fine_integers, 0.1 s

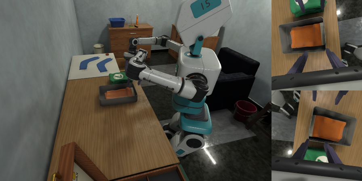R 516 -225 963, 6 23 -97, 86 48 17, 60. L 440 -67 963, 23 -7 -97, -86 -48 -17, 74. Base. Camera 201 884 1592, 18 -79 -58, -97 -24 2
51602,-22463,96324,-15280,-26466,-3558,5994,43982,-6725,96273,-26276,15708,-3623,7394,0,0,0

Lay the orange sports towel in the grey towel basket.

51832,-25344,98425,-15652,-26713,-3642,8494,42400,-4562,98175,-25950,15604,-3247,8494,3,7,3
